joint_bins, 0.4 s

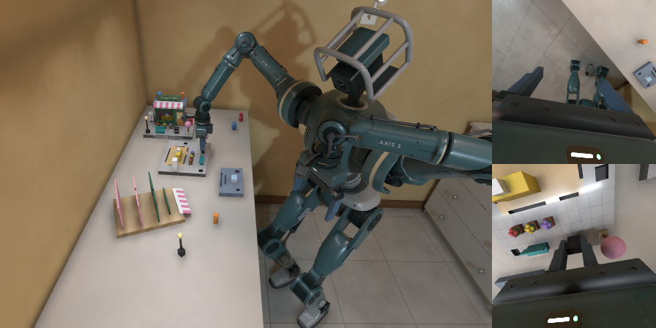R joints -22 123 -23 107 118 -39 35, 327 -495 831, 0 1 -100, -53 -85 -1, 25. L joints -26 135 51 114 132 -87 52, 360 211 1110, 0 0 -100, 0 -100 0, 110. Torso joints 344. Base. Camera 822 569 1624, -46 -65 -60, -85 53 7

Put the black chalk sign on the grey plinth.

125 127 130 127 126 129 129 40 128 128 128 128 128 128 128 255 128 128 128 128
